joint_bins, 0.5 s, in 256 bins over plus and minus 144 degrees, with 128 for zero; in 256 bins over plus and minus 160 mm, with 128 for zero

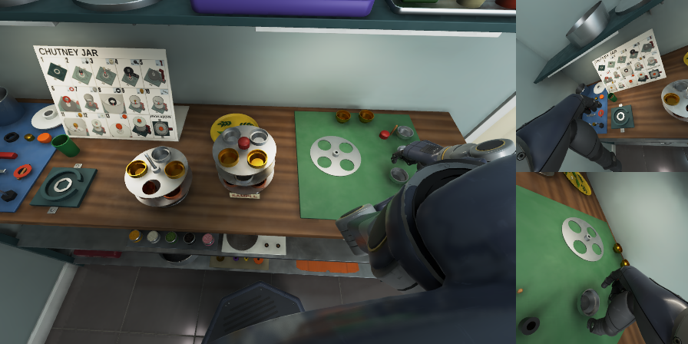R joints 54 29 32 85 24 -100 -92, 284 -594 68, 4 -20 -98, 99 17 0, 42, tips 15 7 124, 15 86 126, 6 44 74, -9 40 66, -21 39 59. L joints 69 87 -48 94 76 -97 19, 485 366 394, 0 0 -100, -100 0 0, 96, tips 15 12 123, 21 -106 124, 4 -106 125, -13 -107 122, -28 -104 102. Torso joints 648. Base. Head -22 57. Camera 97 -27 656, 50 -21 -84, -38 -92 0

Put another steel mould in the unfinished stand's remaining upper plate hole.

128 128 128 127 128 129 128 112 128 128 128 128 128 128 128 128 128 128 128 128 128 128 128 128 128 128 128 128 128 128 255 128 128 128 128 128 128 128 128 128 128 128 128 128 128 128 128 128 128 128 128 128
